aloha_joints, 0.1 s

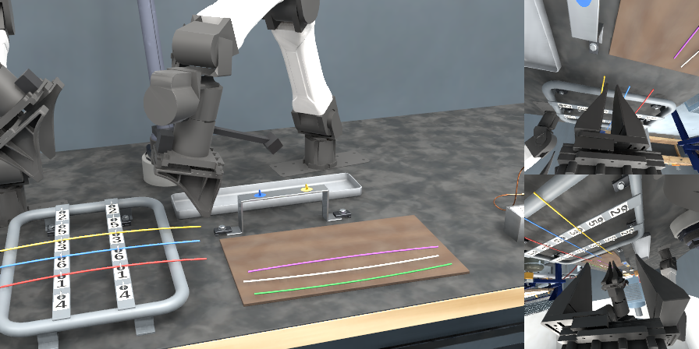R joints -6 -35 126 82 51 -73, 198 -241 993, 16 61 -78, -94 34 7, 75. L joints 52 26 83 61 79 -44, 303 -17 919, -4 -25 -97, 99 -13 -1, 13. Camera 1214 -282 1377, -86 34 -39, 37 93 -2
[0.914, 0.454, 1.454, 1.058, 1.387, -0.769, 0.18, -0.109, -0.605, 2.199, 1.428, 0.896, -1.271, 1.00]

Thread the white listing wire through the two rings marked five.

[0.865, 0.510, 1.378, 1.165, 1.478, -0.834, 0.18, -0.109, -0.605, 2.199, 1.428, 0.896, -1.271, 1.00]
